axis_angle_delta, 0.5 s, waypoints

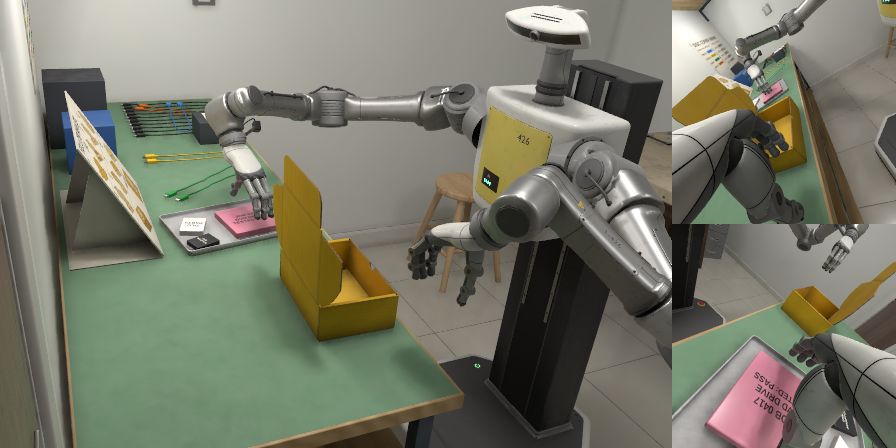R 629 -302 849, 0 2 -100, -21 98 2, 104, tips 7 -27 125, 25 130 124, 6 130 124, -11 129 121. L 465 297 955, 2 -8 -100, -26 96 -9, 69, tips 12 -9 134, 25 -94 136, 7 -94 135, -11 -94 131. Base. Camera 1034 1055 1510, -38 -81 -44, -92 39 7

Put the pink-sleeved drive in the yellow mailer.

right position: -0.2 0.8 -2.8; rotation: -0.10 0.02 -0.99 0.5; thumb: 0.0 -0.2 -0.1; index: 0.0 0.0 -0.1; middle: 0.0 0.0 0.0; ring: 0.0 0.2 -0.1
left position: 0.0 0.0 0.0; gripper: 6.9; thumb: 0.0 0.0 0.0; index: 0.0 0.0 0.0; middle: 0.0 0.0 0.1; ring: 0.0 0.0 0.0
base: 0.0 0.0 0.0
